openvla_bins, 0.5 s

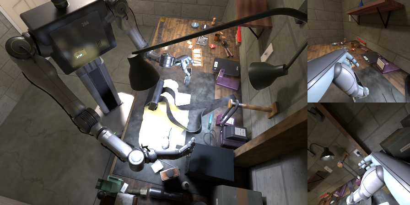R 134 159 795, 51 -63 58, 86 43 -29, 108, tips 18 -7 148, 25 118 149, 5 119 150, -15 120 144, -33 118 125. L 271 -248 1187, 63 53 56, -41 85 -34, 52, tips 18 -7 148, 18 -103 150, 8 -52 88, -11 -48 78, -26 -46 71. Camera 1886, -5 -50 -87

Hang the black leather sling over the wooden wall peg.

128 128 128 128 128 128 243 128 128 128 128 128 128 128 128 128 128 128 128 128 128 128 143 152 117 164 143 184 58 128 117 128 128 140 128 128 128 128 128 128 128 128 128 128
